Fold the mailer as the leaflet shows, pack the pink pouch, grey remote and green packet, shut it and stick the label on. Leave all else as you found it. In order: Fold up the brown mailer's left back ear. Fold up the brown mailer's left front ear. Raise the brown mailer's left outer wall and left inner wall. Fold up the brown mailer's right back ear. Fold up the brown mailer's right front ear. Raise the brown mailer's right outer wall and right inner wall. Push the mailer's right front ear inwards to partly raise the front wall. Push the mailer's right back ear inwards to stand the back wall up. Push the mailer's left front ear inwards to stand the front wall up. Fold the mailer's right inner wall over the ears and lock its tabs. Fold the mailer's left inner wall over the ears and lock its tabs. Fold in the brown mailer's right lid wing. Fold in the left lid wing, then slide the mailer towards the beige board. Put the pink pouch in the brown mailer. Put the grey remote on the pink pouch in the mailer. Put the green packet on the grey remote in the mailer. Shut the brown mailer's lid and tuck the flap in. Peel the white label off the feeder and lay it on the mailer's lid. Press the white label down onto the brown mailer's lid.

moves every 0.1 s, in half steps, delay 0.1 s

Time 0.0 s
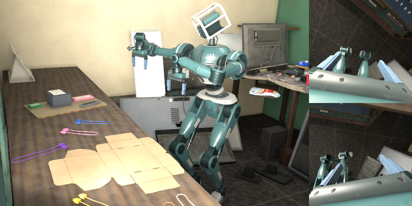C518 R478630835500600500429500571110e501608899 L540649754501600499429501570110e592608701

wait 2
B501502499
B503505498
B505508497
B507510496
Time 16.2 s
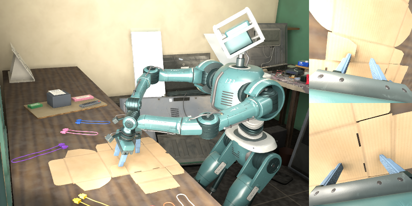C518 R479680616500600500461500592110e499607685 L467674572475594522462470587055e555622546

L559476466502502492500
L583470456502502490500
L591476458499502489500
L599490465495502487500
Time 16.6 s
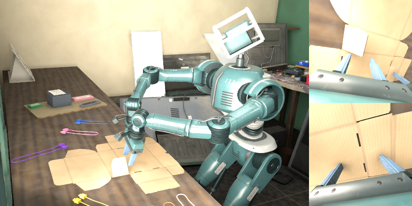C518 R479680616500600500461500592110e499607685 L480669565479595522462471588056e562621534

L605500476492502486500
L608508485491502487500
L609512492491502487500
L608512494490502485500
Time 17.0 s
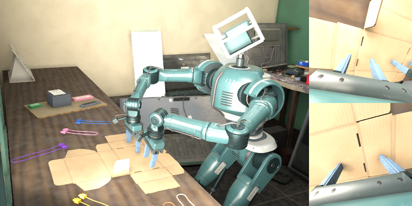C518 R479680616500600500461500592110e499607685 L502669560487598516461480590056e576620521

L606514495488500486500
L597524496489500488500
L586534495492502489500
L555542498495502491500
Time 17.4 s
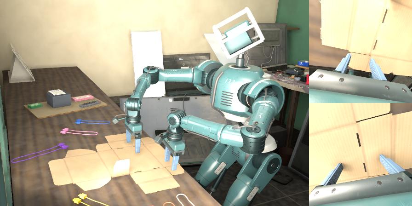C518 R479680616500600500461500592110e499607685 L524673559494600508461490591056e589620513

L524546498
L506532499499500498500
hold
hold
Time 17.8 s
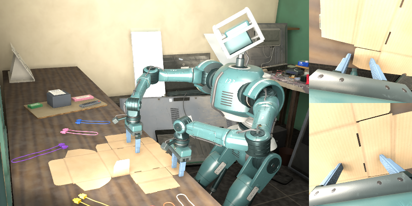C518 R479680616500600500461500592110e499607685 L530679559496600506461493592055e593623512

L493506513
L491504525
L490504524
L493500513
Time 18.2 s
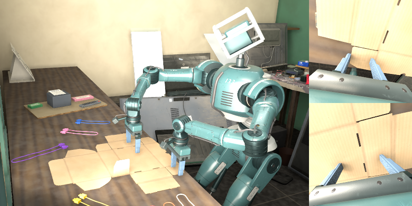C518 R479680616500600500461500592110e499607685 L529679561497600505461494592057e591623513

L493484513
R501534497 L491466516
L486452525
L481448537
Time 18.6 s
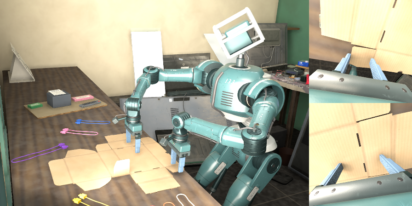C518 R479680616500600500461500592110e499607685 L529675562498600504460495592057e590622513

L475450550509502504500
L470456559514502504500
L468470567517502507500
L466486568517500507500
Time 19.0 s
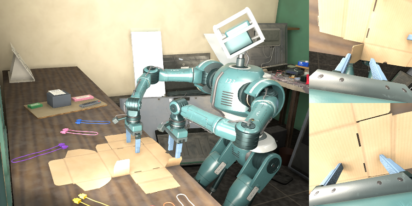C518 R478680616500600500461500592110e499607685 L525662571497600507460492591057e583617516

L467504570520500508500
L468520567523500508500
L471538561523502508500
L475552552523500508500
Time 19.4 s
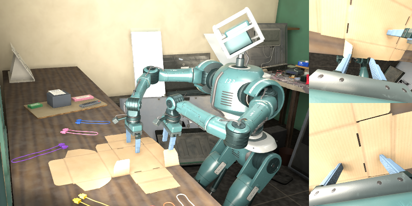C518 R478680616500600500461500592110e499607685 L519661585491598520462478590055e576619520

L480556538520500508500
L485558524512500505500
L490550512
L496536505497500499500
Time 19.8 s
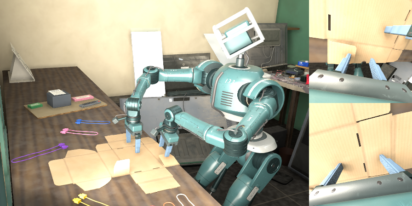C518 R478680616500600500461500592110e499607685 L516673593487594530463467587056e577628523

L496520500496500497500
L494514494
L488496470500500500500
L479476439496498502500
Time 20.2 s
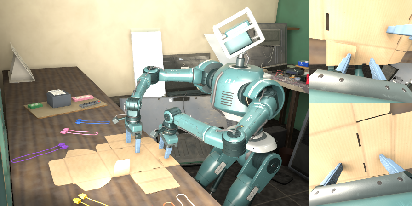C518 R478680616500600500461500592110e499607685 L516675593488595528463469588054e576629524

L470468414494498506500
L471472407492498506500
L479484400492498502500
L487492398490498498500
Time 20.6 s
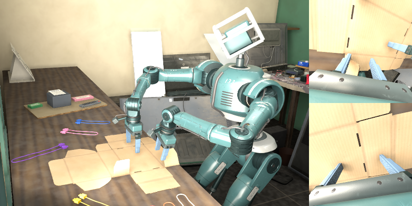C518 R478680616500600500461500592110e499607685 L511668575484596523462472588056e580624519

L495498398489500492500
L504502398488500490500
L507506399487500489500
L507506399487502489500
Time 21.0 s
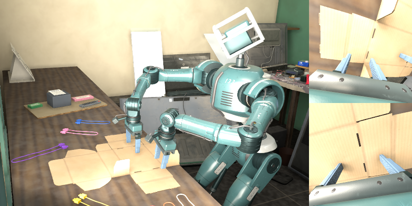C518 R478680616500600500461500592110e499607685 L511667553488598516461481590056e586620515

L507514399487502489500
L506524406487500489500
L503534433491500491500
L501542463
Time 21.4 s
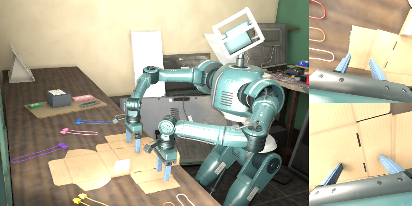C518 R478680616500600500461500592110e499607685 L513670533496600507460492591056e589618513

L499550485
L498548492
L496532497
hold
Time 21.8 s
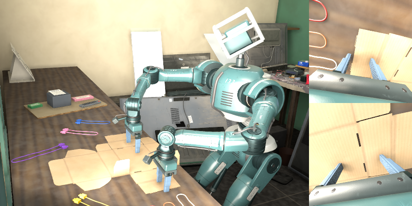C518 R478680616500600500461500592110e499607685 L514679530497600506461493592055e589621513

hold
L488506511
L480504522
L482504521
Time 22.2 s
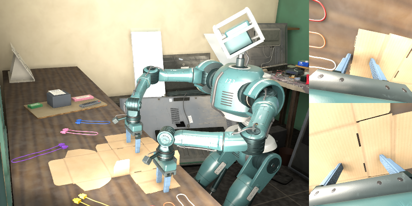C518 R478680616500600500461500592110e499607685 L513679531498600506460494592056e589622514

L490500512
L490482515
L487462518
L485450526
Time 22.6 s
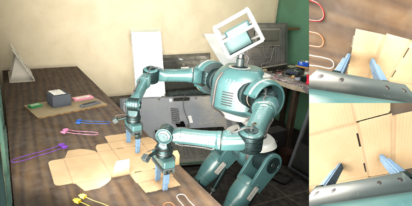C518 R478680616500600500461500592110e499607685 L512677531498600504460495591057e587621514

L479450534
L478458539506502503500
L480470535509502504500
L494498501512502505500
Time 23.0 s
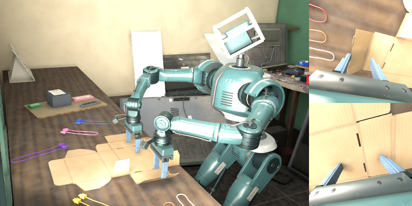C518 R478680616500600500461500592110e499607685 L510666536498600505460494591057e584617515

L511530465512502505500
L514562458509500504500
L509574475508500502500
L496552502508500502500
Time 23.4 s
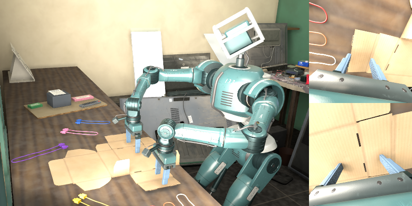C518 R478680616500600500461500592110e499607685 L512673531495599512461487591056e589619513

L486514521508500502500
L480472535509500504500
L475450550510502506500
L469474564509502504500
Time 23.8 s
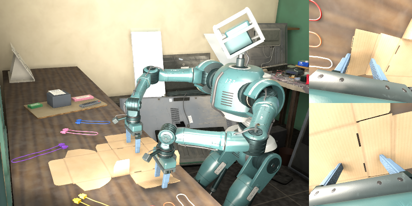C518 R478680616500600500461500592110e499607685 L511673533493598516460482590058e590622513

L468520567508502502500
L472544558507502501500
L477534546
L482500534
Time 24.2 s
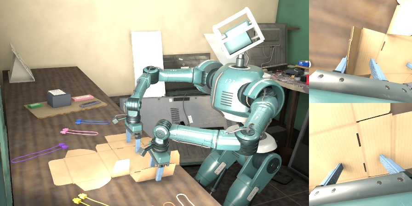C518 R478680616500600500461500592110e499607685 L506674545491598520462478590056e584623516

L486466525
L484442529503500501500
L479438541
L473444551503500501500
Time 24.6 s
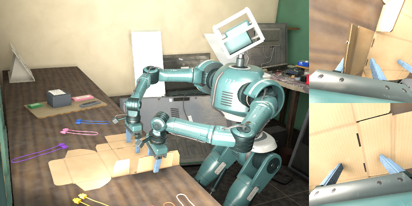C518 R478680616500600500461500592110e499607685 L503667552491597521461477589056e580621518

L472454558503500501500
L479468568e465482523
L490484575e468484521
L507502585e478500518
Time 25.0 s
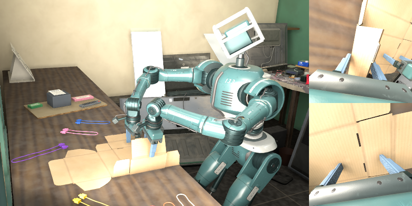C518 R478680616500600500461500592110e499607685 L499658566490597522461476589056e573617522

L524516587
L546514569502502499497
L566506547502502499508
L577496529498500496500
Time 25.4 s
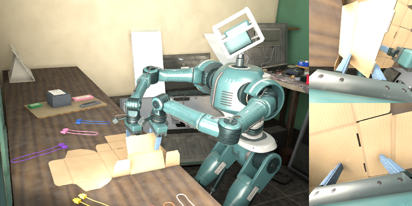C518 R479680616500600500460500592110e499607685 L506659582489597521462476589054e570618525

L575490521497500495500
L547494511498500496500
hold
L498502496
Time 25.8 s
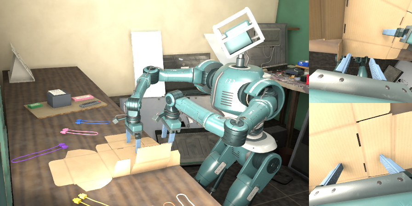C518 R479680616500600500460500592110e499607685 L519657586491598519461479590054e575617521

hold
hold
R500534500501502497460 L481506494503476494540
R500530500501502497460 L465510489506450490540
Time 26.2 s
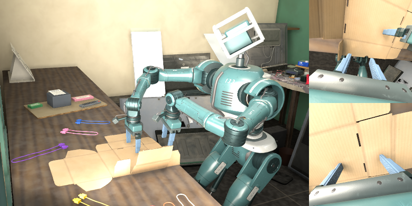C518 R479680616500600500460500592110e499607685 L518657586491598519460479589055e575617521

R500508500500502500460 L457510487508440489540
R503484501500502500460 L458510486506440490500
R504456503500500500465 L463510486506440490500
R498440501 L467510488507440492500
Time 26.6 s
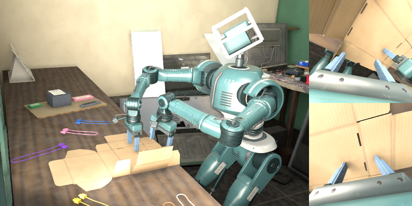C518 R479678616500600500461500592077e499606685 L510659583491598520424480562091e573618523

R461462503496500502500 L466512487507440492500
R421490506493502504500 L465518485508440489500
R402500507490502507500e501504497 L464522483507440487500
R400502508489500508500e500504491 L465526480507442487500
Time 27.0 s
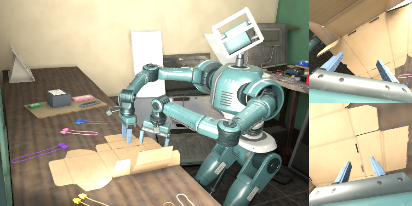C518 R468671617498600496461502592056e499604686 L503662580489597520403485521099e570620525

R402506507490500510500 L467530481509442486500
R408514506490500510500 L469534480508442485500
R432526505492500506500 L473536483506444486500
R456536503 L479540486505452488500
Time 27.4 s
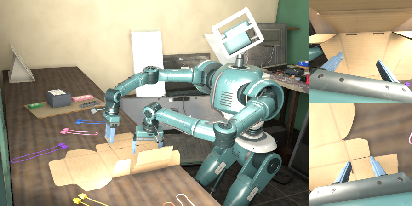C518 R448673619491599489461506592056e499606683 L496668576491597521403496478099e568622529

R479540500 L485542490503472494500
R490538498 L490544494502490499500
R497524499 L495546498
L497544499
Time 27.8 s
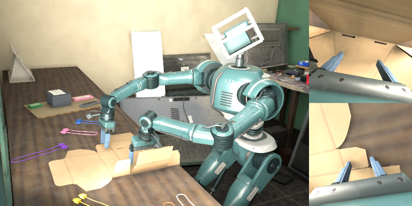C518 R444680620491599489461507592056e500612679 L493677574491597522408501460099e567626531

R500510500498500501500 L497528499
L499526498
hold
hold
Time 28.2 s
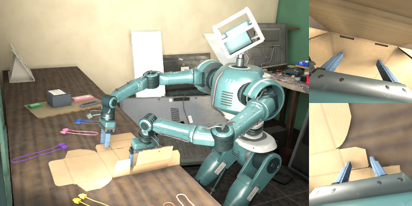C518 R444680620489599488461507592056e500612679 L493679574491597522408501461100e567627532

R506508490 L499534498
R510506481 L499540498
R510506481 L499542498
R505502488
R504486486
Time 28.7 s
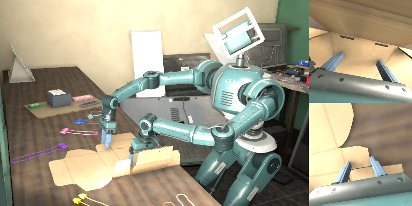C518 R445680618489599489461506592057e500612678 L493679574491597522408501461100e567627532

R505468484
R511454474
R515450465e499468485
R521450450495498496500
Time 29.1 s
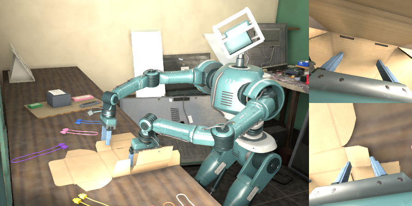C518 R446674617489599489461506592057e500609678 L493679574491597522408501461100e567627532

R525458441492498493500
R529472435486500491500
R530486429485500492500
R531504427484500491500
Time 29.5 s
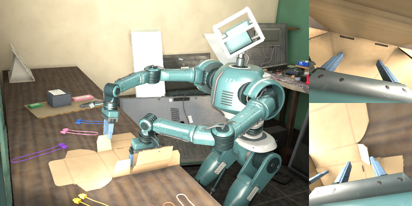C518 R450663607491598485461511592056e500604674 L493679574491597522408501461100e567627532

R530520429481500490500
R526540438480500488500 L499542498
R520554448480500488500e504534486
R514560458481500490500
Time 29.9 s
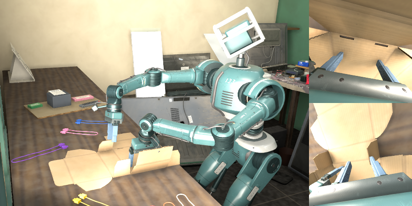C518 R456664593496596473462524589056e501607668 L493679574491597522408501461100e567627532

R507560471487500493500
R501552486497500499500
R498538492504500503500
R498522496505500502500
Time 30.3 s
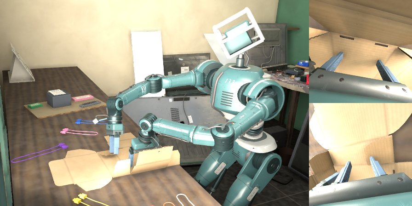C518 R459674587501593464463534587056e503614666 L493679574491597522408501461100e567627532

R499514503
R505496531503498496500
R515476567505498493500
R519470592507498492500e479468602
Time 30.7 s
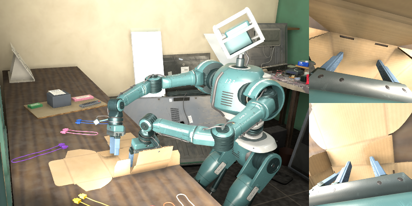C518 R460675589500594467462530587056e502614667 L493679574491597522408501461100e567627532

R528478599510498493500 Le504514503
R541492598513498495500
R550500593514498497500
R560510591517498498500
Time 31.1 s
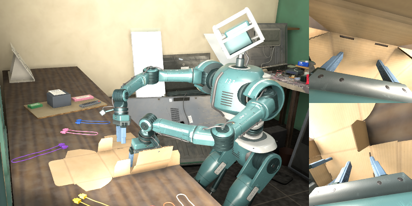C518 R467670609503596473462526589056e499607689 L493679574491597522408501461100e567627532

R564512586518500500500
R568512584516500500500
R565514583516498500500
R559524577516498500500
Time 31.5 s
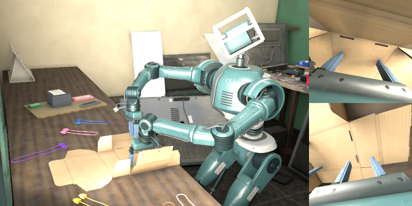C518 R481671627503599484462516591056e501605706 L493679574491597522408501461100e567627532

R552536567515500499500
R534546543511500499500
R514548518
R502532504
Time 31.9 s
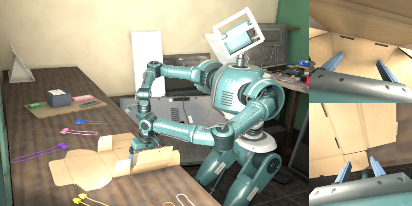C518 R492678641502600493461507592056e504606715 L493679574491597522408501461100e566627532

Re499498498
hold
hold
R501508486
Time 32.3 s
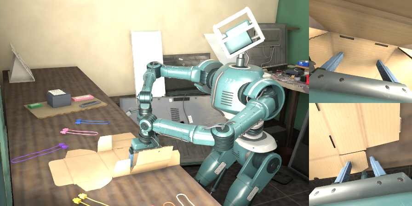C518 R493681641502600494461506592056e504607715 L493679574491597522408501461100e566627532

R504506473
R504504473
R500502487
R500486487
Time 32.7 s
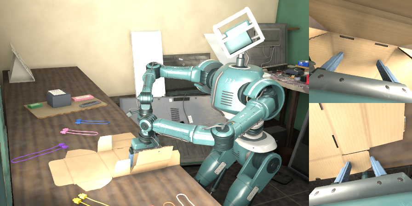C518 R494681639502600496461505592057e503607712 L493679574491597522408501461100e566627532

R502468483
R506452472
R510446463
R517448450492498498500
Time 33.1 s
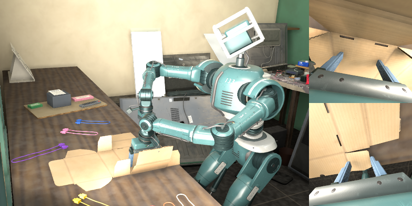C518 R494675638502600496461505592058e503604712 L493679574491597522408501461100e566627532

R520456440488498495500e494480476
R525470432485498492500e493488470
R525484428482498492500e493498470
R527504427481498490500
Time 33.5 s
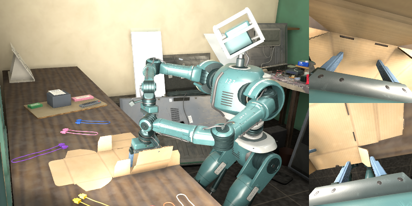C518 R498663628504600491461509592057e502600706 L493679574491597522408501461100e566627532

R525522428479500491500
R522540436478500489500
R516554446477500487500
R511556458479498491500
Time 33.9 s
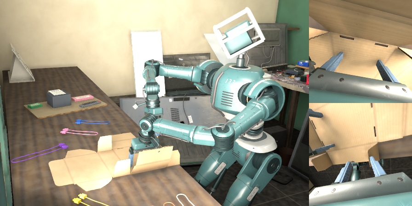C518 R504664614509597479462523590056e500603699 L493679574491597522408501461100e567627532

R507558471488498495500
R501552486497500499500
R499538494503500501500e499506485
R498522496e499498489
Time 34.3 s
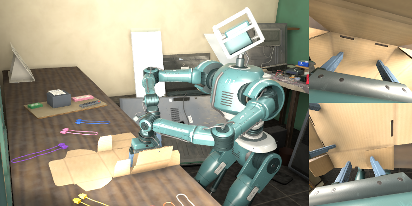C518 R507676608513595470463532587056e500611697 L493679574491597522408501461100e567627532

R493516499502500499500e500502496
R470496512501502502500
R441476525500502504500
R417470535498502505500
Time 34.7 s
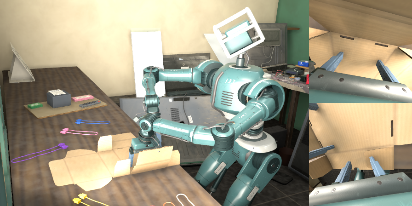C518 R505675608511595472462530588056e500609697 L493679574491597522408501461100e566627532

R412476543499502507500
R413484549504502507500
R417490558510500506500
R423498564514500504500e505486522
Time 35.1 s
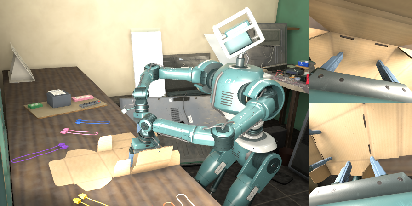C518 R488670618506596473462527589056e501607705 L493679574491597522408501461100e567627532

R426504569514500501500e506488520 Le504512503
R428506573514500501500e506492520
R429506572516500500500e503498514
R431512571517498502500e503498505
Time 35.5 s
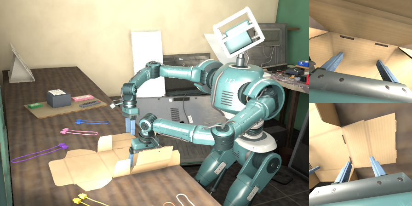C518 R473669634504598482462518591056e502605710 L493679574491597522408501461100e566627532

R436524566517498502500
R451536549512500501500
R470544525
R486550508
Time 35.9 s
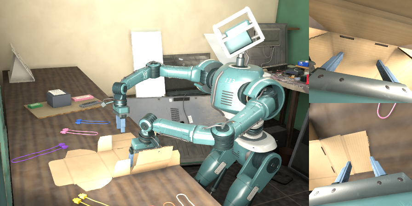C518 R461673648503600493461508592056e502606711 L493679574491597522408501461100e567626532

R493548499
R496532497
R496514497
hold
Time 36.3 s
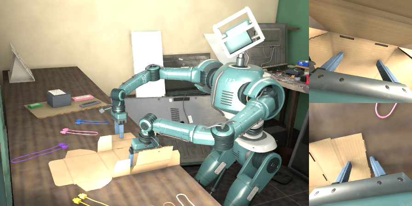C518 R459680649503600493461507592056e502609710 L493679574491597522408501461100e566626532

hold
R501508486 L499544498
R507506476
R509504475
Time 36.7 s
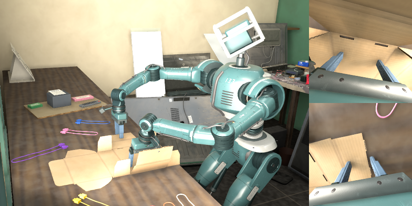C518 R460681648502600494461506592056e502609709 L493679574491597522408501461100e566626532

R504502486
R504484486
R507462483e497476499
R509452475
